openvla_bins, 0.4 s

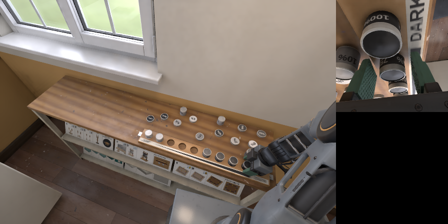R 345 229 691, -23 56 80, -34 72 -60, 54. Base. Camera 718, 0 -64 -77

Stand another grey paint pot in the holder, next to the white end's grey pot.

120 93 128 128 152 156 147 128 128 128
